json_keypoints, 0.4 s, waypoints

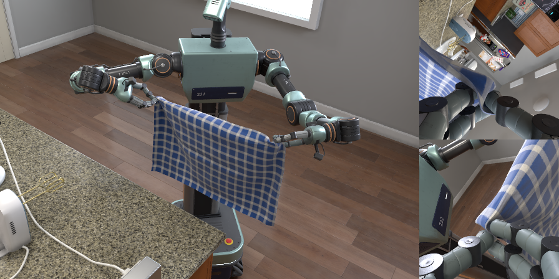R 360 -297 1290, -17 87 -46, 86 -9 -49, 0, tips 0 -4 144, 12 9 145, -12 5 148. L 688 79 1309, 3 -99 -10, 66 -6 74, 0, tips 0 4 146, 12 -6 148, -12 -3 147. Camera 1742 -362 2061, -81 17 -56, 17 98 6
{"right": {"points": [380.3, -401.0, 1345.5, 350.9, -295.8, 1294.7, 368.2, -297.7, 1284.8], "thumb": [0.0, -4.3, 144.2], "index": [11.5, 9.3, 145.2], "middle": [-11.5, 5.3, 148.0]}, "left": {"points": [683.8, 198.7, 1321.6, 694.5, 78.9, 1316.7, 681.2, 80.0, 1301.8], "thumb": [0.0, 4.1, 145.6], "index": [11.5, -5.5, 148.4], "middle": [-11.5, -2.8, 146.6]}}

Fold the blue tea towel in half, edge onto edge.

{"right": {"points": [379.8, -386.6, 1301.9, 340.9, -284.7, 1250.8, 357.3, -286.3, 1239.2], "thumb": [0.0, 4.6, 140.2], "index": [11.5, 5.6, 143.7], "middle": [-11.5, -7.3, 142.1]}, "left": {"points": [680.3, 201.3, 1279.9, 694.3, 81.9, 1274.2, 681.0, 82.7, 1259.3], "thumb": [0.0, -9.2, 138.8], "index": [11.5, 7.9, 142.2], "middle": [-11.5, 7.2, 141.8]}}
